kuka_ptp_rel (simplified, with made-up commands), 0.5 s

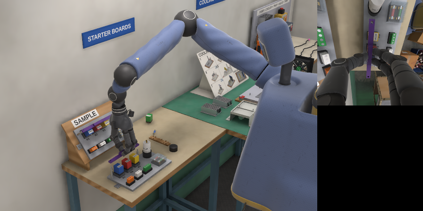R joints 118 -4 -107 95 -68 30 14, 632 253 113, -7 0 -100, -99 7 7, 5, tips 0 -15 175, 15 13 178, -15 13 178. Torso joints 580. Camera -344 1392 1069, 51 -74 -45, -83 -56 -1

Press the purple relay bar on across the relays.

PTP_REL {A1 -0.60, A2 -0.08, A3 -0.33, A4 0.26, A5 0.37, A6 -0.74, A7 0.28}
GRIP(0.0)
SET_torso({t1 2.6})
